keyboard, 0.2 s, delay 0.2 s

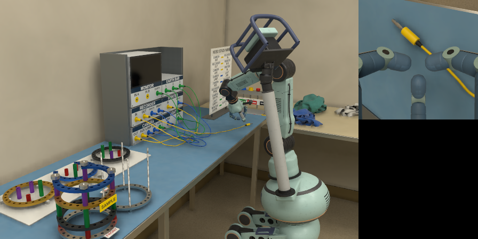R 378 553 1918, 45 81 36, -63 58 -52, 19, tips 0 -17 133, 15 9 133, -16 9 133. Base. Camera 606, 0 28 96, 100 0 0

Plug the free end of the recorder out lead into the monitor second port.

> d2 f1 w1
